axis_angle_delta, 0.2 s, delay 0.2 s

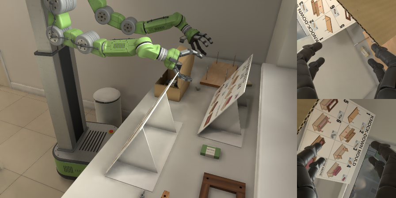R 733 -262 243, 91 17 -39, 33 30 90, 99, tips 18 -58 146, 18 57 146, -18 57 146, -18 -57 146. L 796 59 218, 71 -49 -50, -19 55 -81, 98, tips 18 57 146, 18 -57 146, -18 -57 146, -18 57 146. Base. Camera 707 -1332 723, -15 84 -53, 98 17 0

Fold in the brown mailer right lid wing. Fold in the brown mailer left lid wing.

right position: -1.2 -0.8 -2.6; rotation: -0.76 0.64 0.15 9.2; gripper: 9.9; thumb: 0.0 -0.1 0.0; ring: 0.0 0.0 0.0
left position: 0.0 0.0 0.0; gripper: 9.9; thumb: 0.0 0.0 0.0; index: 0.0 -0.1 0.0; middle: 0.0 0.0 0.0; ring: 0.0 0.0 0.0
base: 0.0 0.0 0.0
